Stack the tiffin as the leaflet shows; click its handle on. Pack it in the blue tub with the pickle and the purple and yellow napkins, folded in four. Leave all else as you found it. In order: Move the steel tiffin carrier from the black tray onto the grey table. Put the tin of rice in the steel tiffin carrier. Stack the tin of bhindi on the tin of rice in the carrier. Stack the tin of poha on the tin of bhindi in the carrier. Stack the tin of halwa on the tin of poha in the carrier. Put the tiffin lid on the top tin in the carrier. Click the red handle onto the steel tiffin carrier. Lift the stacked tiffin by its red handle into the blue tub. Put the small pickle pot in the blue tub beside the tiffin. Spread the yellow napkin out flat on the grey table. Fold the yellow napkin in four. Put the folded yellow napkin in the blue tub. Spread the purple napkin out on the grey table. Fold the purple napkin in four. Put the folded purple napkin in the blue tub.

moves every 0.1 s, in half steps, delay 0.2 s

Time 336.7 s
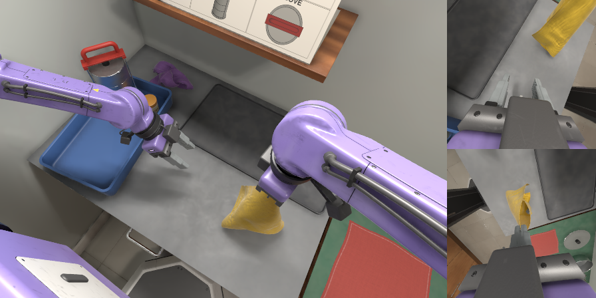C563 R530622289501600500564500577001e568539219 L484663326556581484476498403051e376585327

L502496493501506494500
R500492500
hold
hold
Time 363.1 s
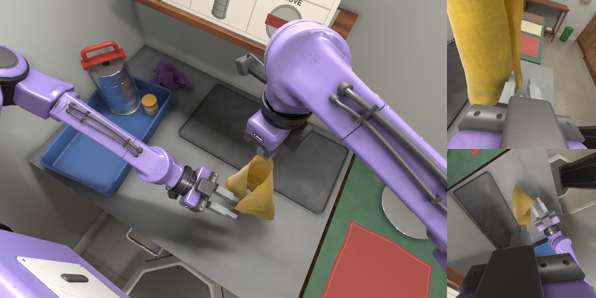C563 R524606301500600500429500430001e574566235 L516659289584543466462500407027e402595335

L500500500
hold
hold
L502502501500500500493
L502506501500502500500
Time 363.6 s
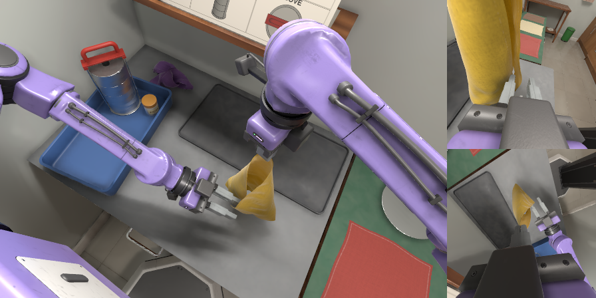C563 R524606301500600500429500430001e574566235 L515659289584543467464500407027e402594335

L502508501500504500494
L503510503498504500493
L505510503498504500500
L503512503
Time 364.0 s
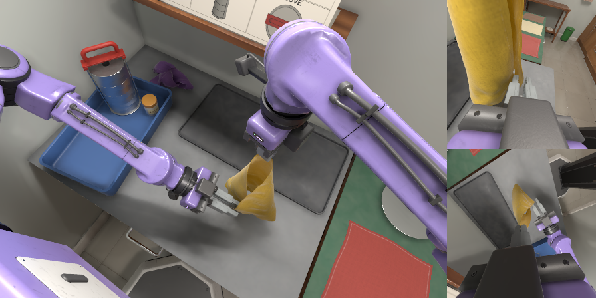C563 R524606301500600500429500430001e574566235 L516660289584543467463500407014e402596335

L502514501500502500500
L498516500
L498516500
L498514500
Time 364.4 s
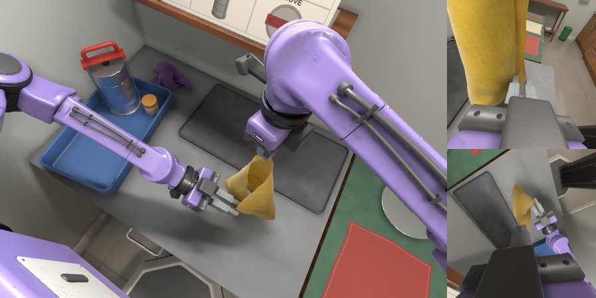C563 R524606301500600500429500430001e574566235 L516662289583543465461499408013e401599334

L498514500
L498510500500500500495
L500508500
L502504500500500500497
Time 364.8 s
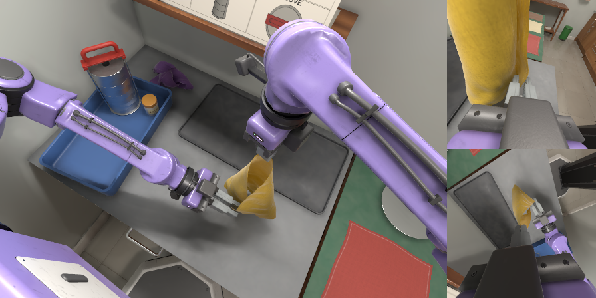C563 R524606301500600500429500430001e574566235 L516665290583543464461500408011e400602333

hold
L501502498
hold
L502502500500500500497
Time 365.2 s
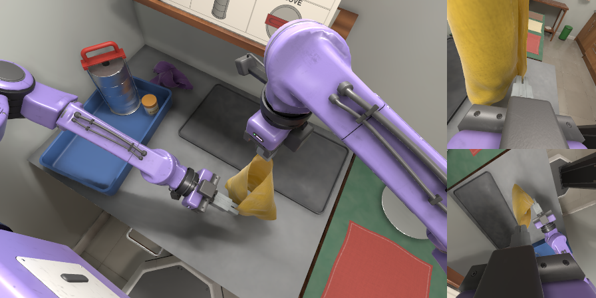C563 R524606301500600500429500430001e574566235 L516666290583543464461500408002e400603333

L500500500
hold
hold
hold
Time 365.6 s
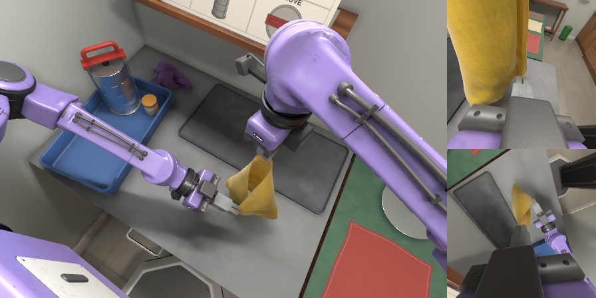C563 R524606301500600500429500430001e574566235 L516666289583543464461500408002e400603332

hold
hold
hold
hold
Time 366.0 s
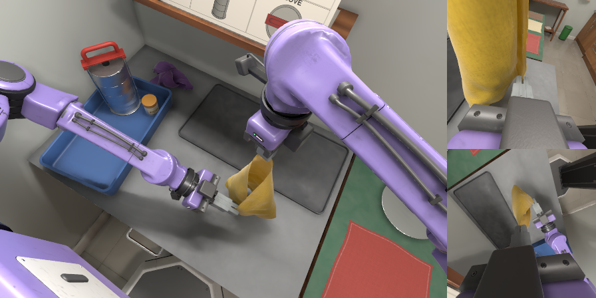C563 R524606301500600500429500430001e574566235 L516666289583543464461500408002e400603332

hold
hold
hold
hold
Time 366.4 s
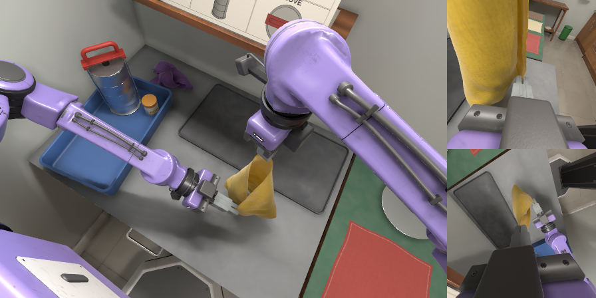C563 R524606301500600500429500430001e574566235 L516666289583543464461500408002e400603332

R501500498500512500500e503506497 L495498503500500502500
R503498497500526502500 L489496507503500503500
R505500497500538502500 L484496510503500505500
R506500499500544500500 L482496510504500507500
R506500499500546500500 L482496510504502509500
R506498501500546500500 L481494515504502509500
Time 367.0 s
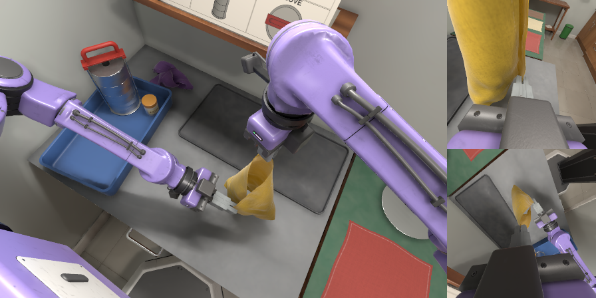C563 R525606301499600500421500438001e574566234 L515665290583544465461500408002e400601333

R508498500500544500500 L479494515504502509500
R510500500500544500500 L479492517505500511500
R510500500500544500500 L477492518505500511500
R510500500500544500500 L478490520505502513500
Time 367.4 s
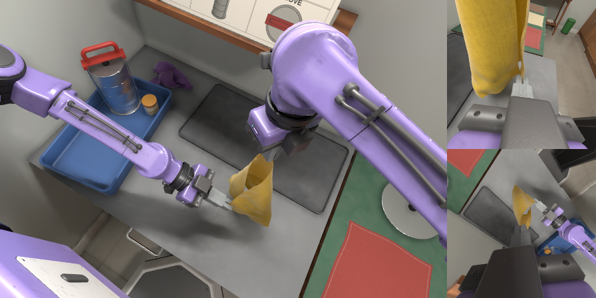C563 R526606301499600500409500458001e574563233 L512665292580548465460500408002e400594335

R511498502500544500500e501490494 L477490518505502513500
R511498502500544500500 L478486520505502513500
R511500502500544500500 L476486520507502513500
R513500501500544500500 L476484522507500513500
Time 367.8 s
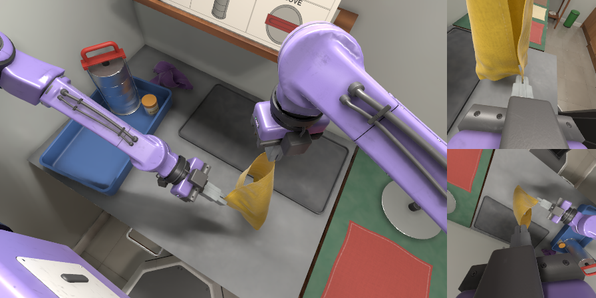C563 R528606301500600500401500485001e574560231 L508663295576555466460500408002e401584336

R513500501500546500500 L477482524508500515500
R513498503500546500500 L477482526506500515500
R513500503500546500500 L478480528506502515500
R513500503500544500500 L478480528506502515500
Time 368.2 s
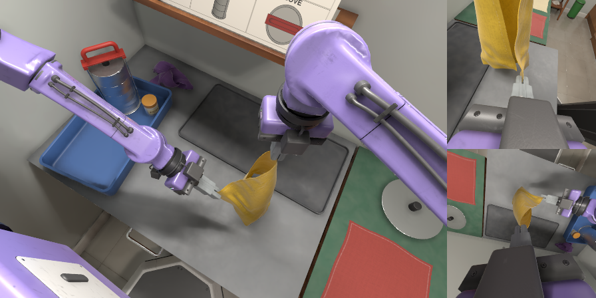C563 R529606301499600500400499508001e574558230 L505661298573561468459500409002e402574335

R513500503500544500500e499490494 L478476530508502515500
R513498503500544500500e499492494 L481476531508502517500
R515500503500544500500 L483474533508502517500
R515500503500544500500 L484472535508502517500
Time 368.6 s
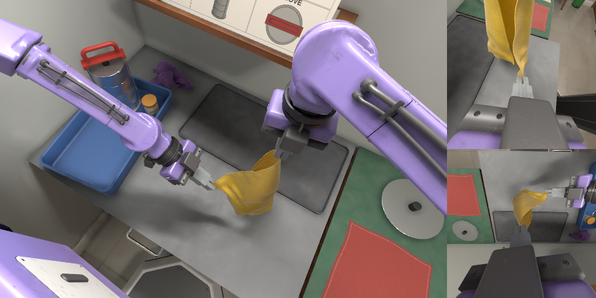C563 R532606302499600500407499536001e574555229 L500657304566568470459500409002e402564334

R515500503500544500500 L484470535508502515500e494456483
R515500503500544500500 L484470537508502515500e494460483
R515500503500544498500 L486470536508502517500e498464484
R515504505500546500500 L488472538508500517500e502462483
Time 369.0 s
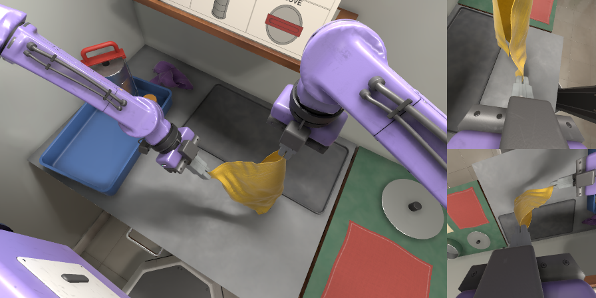C563 R534606302499600500419499559001e573554228 L498652309560575472458500409002e402555330

R515508505500546500500 L490472535508502517500e506464482
R515512505500544502500 L490476535508500517500
R515516503501544504500 L492478537508502517500
R515520503503544505500 L492482537506502517500
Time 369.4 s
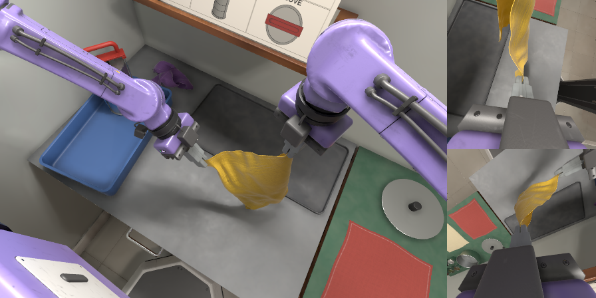C563 R537606303500600500437500578001e573552227 L495648315552582476457500410002e402549328

R515524503504544507500 L494484534508502515500
R515526503504544507500 L493484532508502515500
R515528503503544512500e514514489 L495486532508502515500
R515528503503544512500e515518486 L497486530508502515500
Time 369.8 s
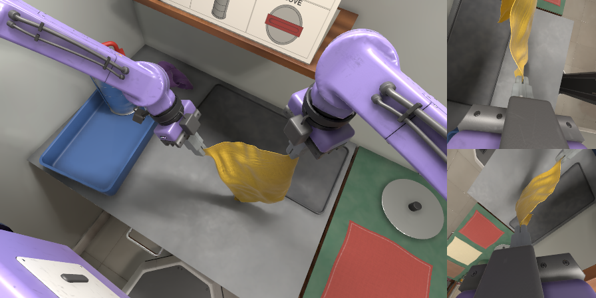C563 R539609304497600502458497591001e573552225 L494644321544587478456500410002e404545325

R515530503503544514500 L498486527508500515500
R513530503502544516500 L500486527508500515500
R513530503502544518500 L500486525508500515500
R513530503502544518500 L499486523508502515500
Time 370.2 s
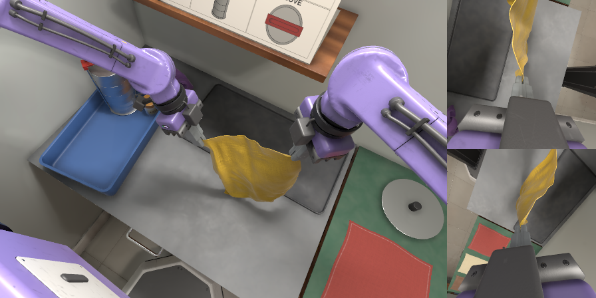C563 R542614304491600505483494598001e576554223 L493642326537591482455500411002e407541324

R513528503502544518500 L501486520508502515500
R513528501501544520500 L500484516508502515500
R511524502499544521500 L501482514507502513500
R511522502499544521500e514522482 L501482512507502513500
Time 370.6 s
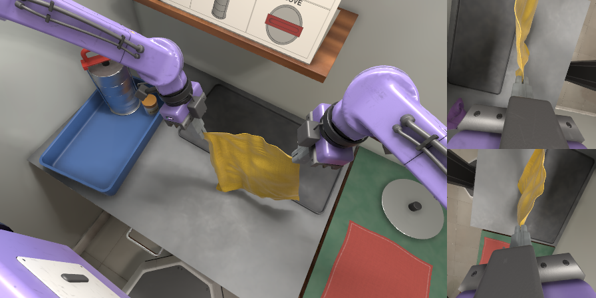C563 R544619305483598509509492599001e578556220 L493640330529595486455500411002e411538322

R511520502497542521500 L503480512507500513500
R511518502496540519500 L502480510507500513500
R511516502498530519500 L502478508505502511500
R510514500502518516500 L501478506505502511500
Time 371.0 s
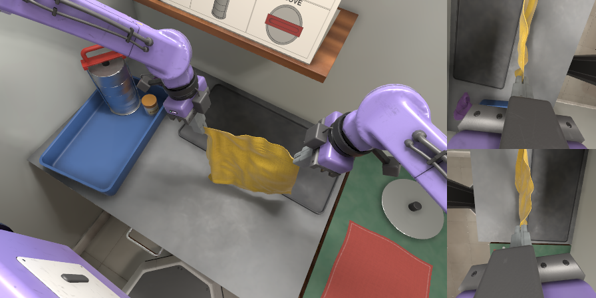C563 R546623305474596513534496594001e580560217 L493637333522597489454500411002e415536319

R508512500505508513500 L501476504504502509500
R506510501504502509500 L502476501506500509500
R506506501504502507500 L502474501504500509500
R506504499504500507500 L504474501504502509500
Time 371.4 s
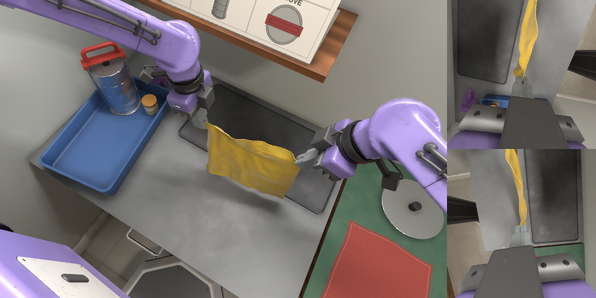C563 R547626305468593517546500589001e582562214 L494634334516598492454500411002e418533317

R506502499 L504476501504502509500
R506502499503500503500 L504478499504502507500
L502484500
hold
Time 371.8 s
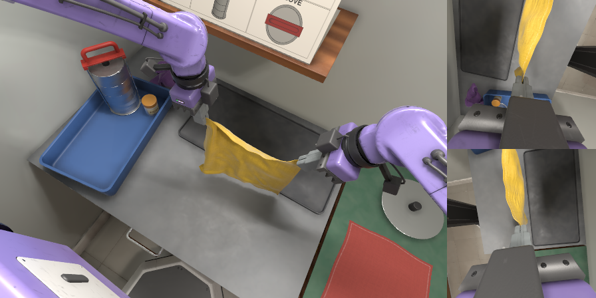C563 R548627305463591519547500588001e583564213 L494629334510599495453500412002e421531314

hold
hold
hold
hold
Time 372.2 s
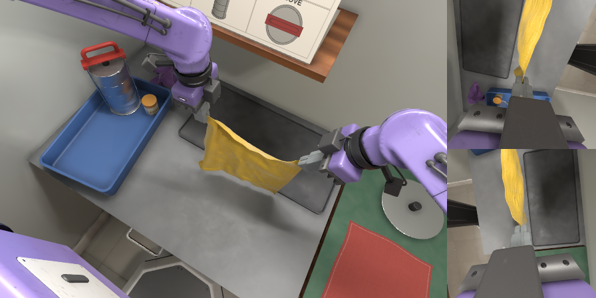C563 R549627305463591520547500588001e583565212 L495627334508600496453500412002e421530313

hold
hold
hold
hold
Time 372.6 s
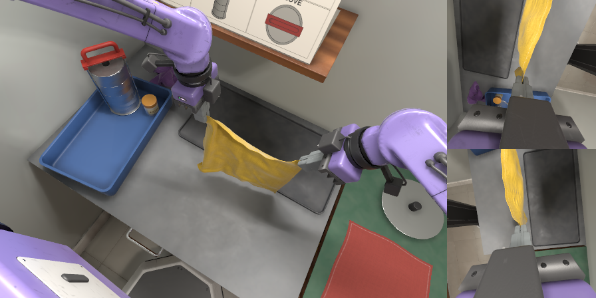C563 R549627305463591520547500588001e583565212 L494627334508600496453500412002e421530313

hold
hold
hold
hold
hold
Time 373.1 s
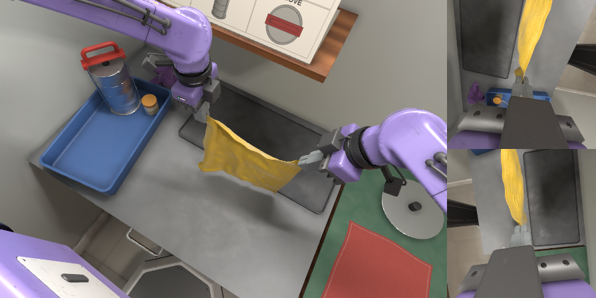C563 R549627305463591520547500588001e583565212 L494627334508600496453500412002e421530313

hold
R503502505 L504502507
R509504512 L506504515
R516508525 L511506528
R522512532 L515510538
R519520528 L514520532500500498500
R512526516 L507528519499500494500
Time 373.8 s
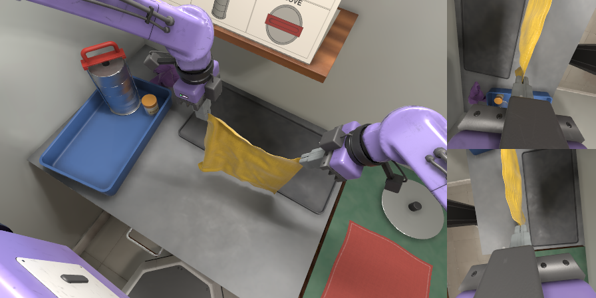C563 R550628307463591520547500588001e583565214 L496628337508600496453500412002e422531314

R499532494 L495534497496500493500
R488536476 L487534479496500491500
R481536465 L481534465496500493500
R478534460e511516471 L480534458497500495500
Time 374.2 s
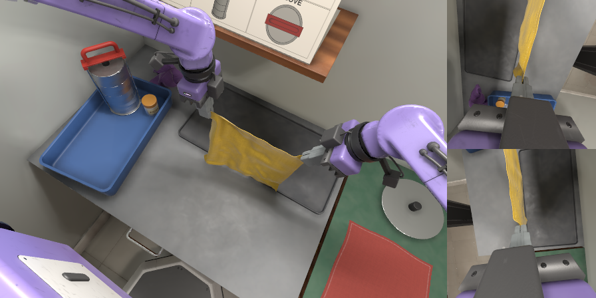C563 R552632310463591520547500588001e582567217 L497632340511599494453500412002e423534317

R478534460 L480534458497500495500
R478534460 L478536460
R478536460 L478536460499500496500
R478536460 L478536460499500496500
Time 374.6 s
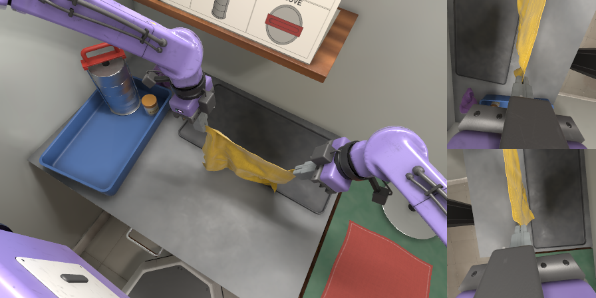C563 R549638303463591520547500588001e584569212 L493638333514599492453500412002e421534317

R478536460 L478536460499500496500
R478536460 L478536460497500497500
R478538460 L478536460e497504505
R479536462 L479536462497500497500e501504504
